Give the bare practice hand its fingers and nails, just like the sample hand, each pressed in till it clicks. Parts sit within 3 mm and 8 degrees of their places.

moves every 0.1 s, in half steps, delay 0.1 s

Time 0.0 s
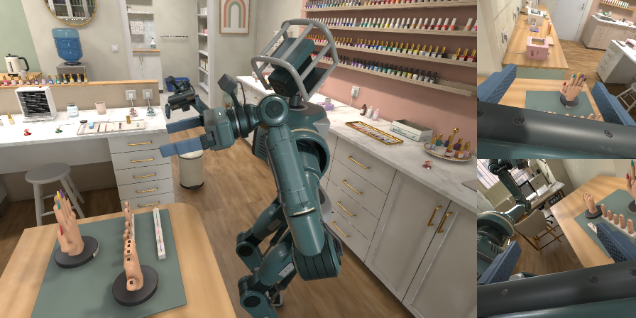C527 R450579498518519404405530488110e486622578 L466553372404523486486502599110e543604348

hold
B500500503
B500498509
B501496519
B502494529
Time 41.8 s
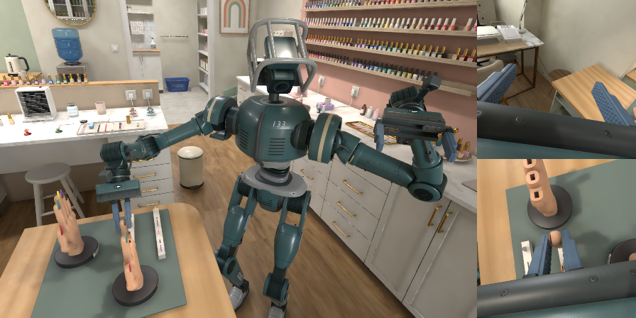C527 R426629393521580444406500466016e413614493 L587553366464523410407502538110e646604420

R529410451
R534426443
R533452445
R526476456
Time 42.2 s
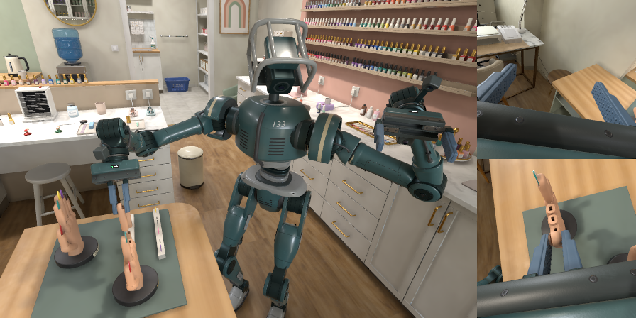C527 R432609383520580444406500466016e416604479 L587553366464523410407502538110e646604420

R513492476
hold
hold
hold
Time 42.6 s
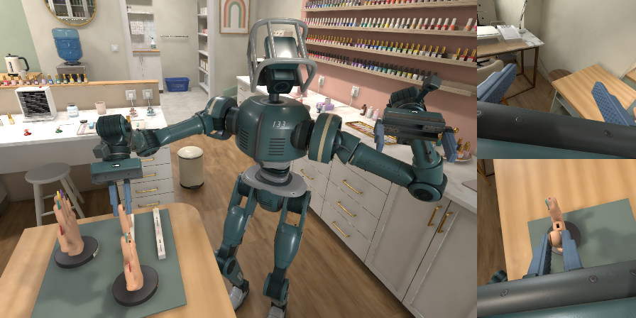C527 R435606377520580444406500467016e419601473 L587553366464523410407502538110e646604420

R506500485
R512502468
R516504459
R514506460
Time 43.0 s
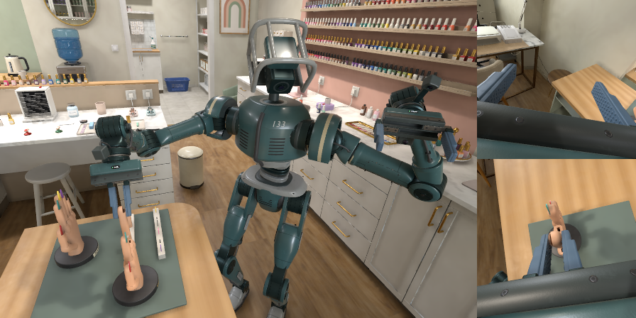C527 R436606374520580444406500466016e421600470 L587553366464523410407502538110e646604420

R510510470
R506516483
R503518493
R500516498
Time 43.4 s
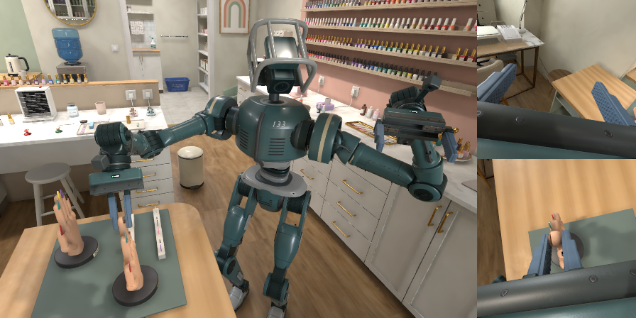C527 R438608368520580444406500466016e425599466 L587554366464523410407502538110e646604420

R500514500
R500516502
R500520502
R500526500
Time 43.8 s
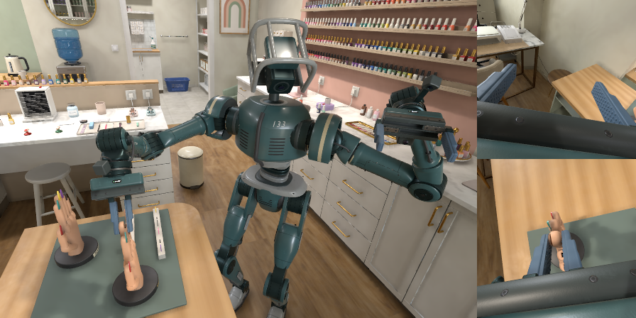C527 R438611368520580443406500467016e425601466 L587553366464523410407502538110e646604420

R500524500
R500532500
R500538498
R500544498
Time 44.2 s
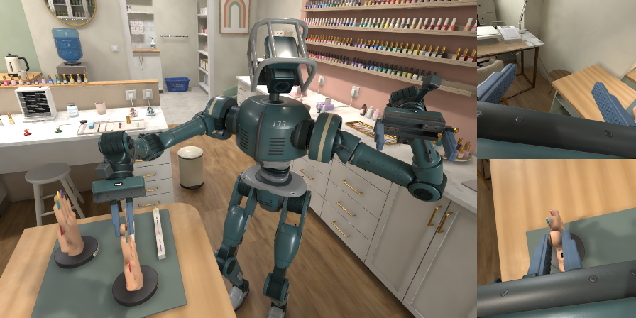C527 R439613368520579442406499467016e424603467 L587553366464522410407502538110e646604420

R498544500
hold
hold
R498526500
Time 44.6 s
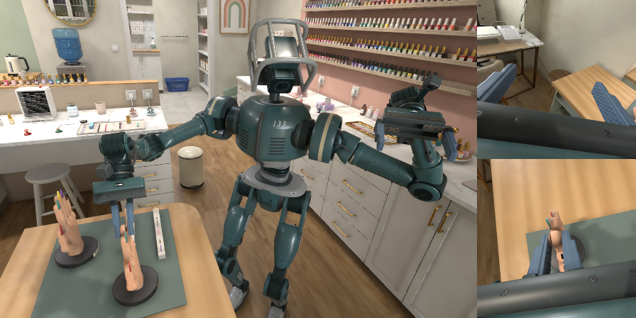C527 R439613368520578440406499467016e424604468 L587553366464522410407502538110e646604420

R498512500
R498504500508500499500
R498498500
R498496500
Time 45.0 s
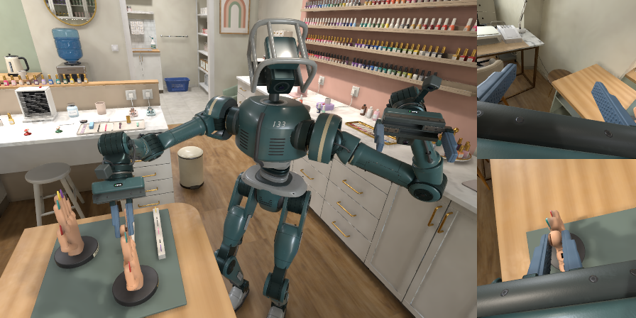C527 R439613368520579442406500467016e424603467 L587554366464523410407502538110e646604420

hold
hold
R498496500502500500518
hold
hold
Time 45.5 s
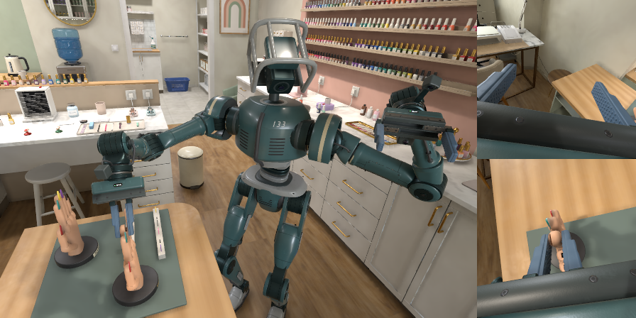C527 R439613368520580443406500467020e424602467 L587553366464523410407502538110e646604420

hold
hold
hold
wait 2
R495500523
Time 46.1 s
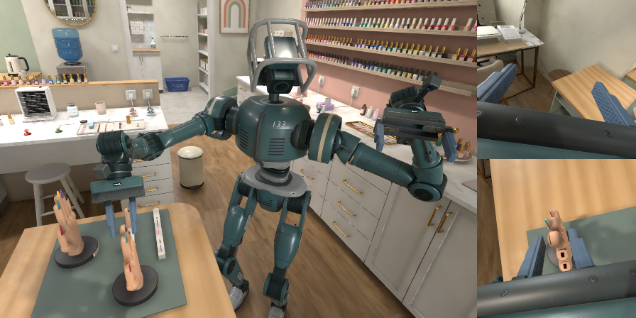C527 R438613368520580444406500467034e424602466 L587553366464523410407502538110e646604420

R491504548500500500484e477524536
R486518573
R488534587
R489542592502500502500
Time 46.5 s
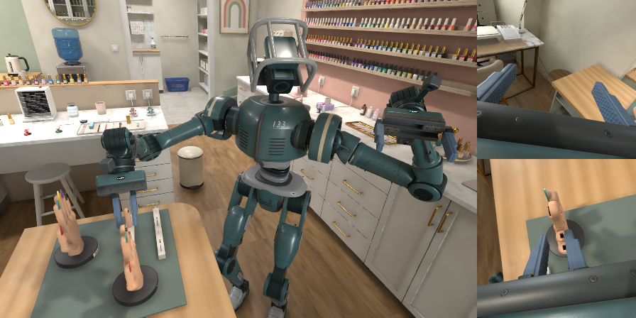C527 R436615379520580443406500467019e420606474 L587553366464523410407502538110e646604420

R491546594
R493550592502498500500
R493552592
R493552592502498500500
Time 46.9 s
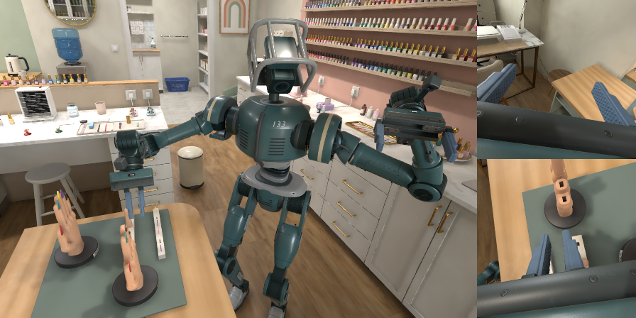C527 R435625399520580444406500466018e413614493 L587553366464523410407502538110e646604420

R493552592
R493550590504500499500
R493550592
R493550592
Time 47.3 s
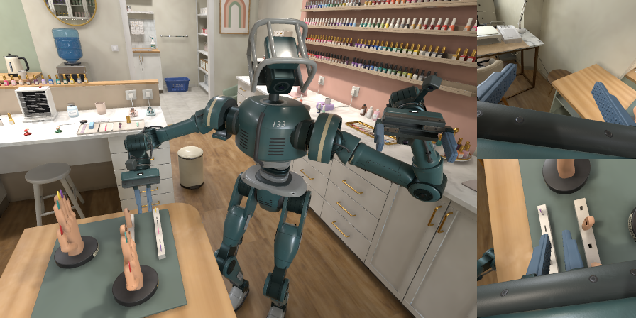C527 R433636418520581445406500466018e409615516 L587553366464523410407502538110e646604420

R493548590502498502500
R492542586
R495534576
R496526559
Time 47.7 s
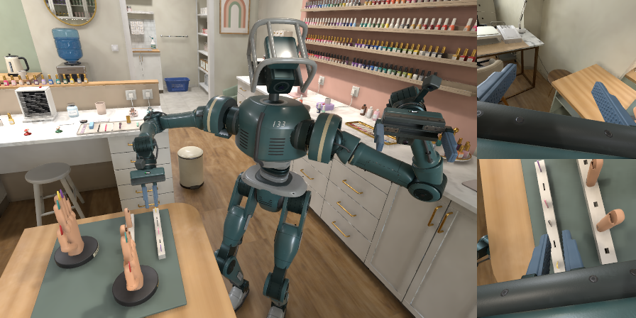C527 R432645437519582446406500466018e410605539 L587553366464523410407502538110e646604420

R497516539
R499508520
hold
hold
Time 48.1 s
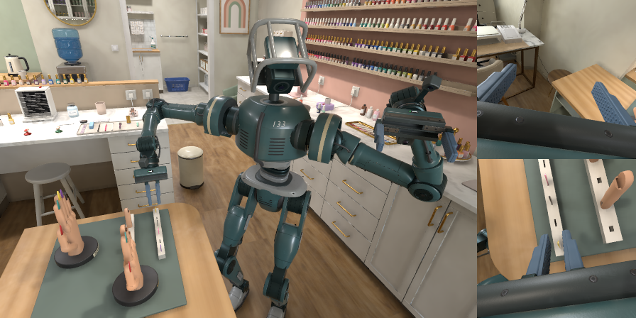C527 R431648444520582446406500466018e411592548 L587553366464523410407502538110e646604420

hold
R500518500
R502532500
R502528500
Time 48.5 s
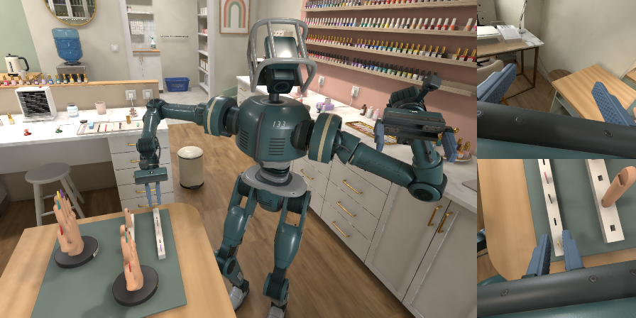C527 R431651444520582446406500466018e411592548 L587553366464523410407502538110e646604420

R500512500
hold
hold
R500500500500500500482
hold
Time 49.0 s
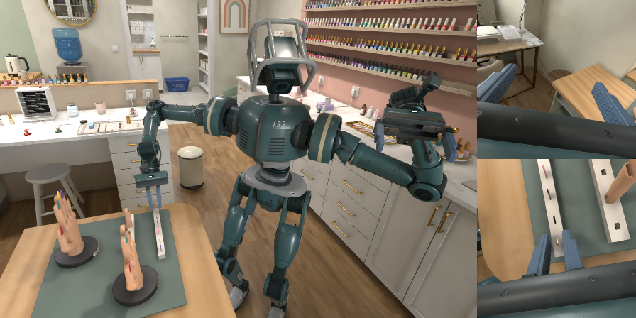C527 R431653444520582446406500466018e411594547 L587553366464523410407502538110e646604420

hold
hold
hold
hold
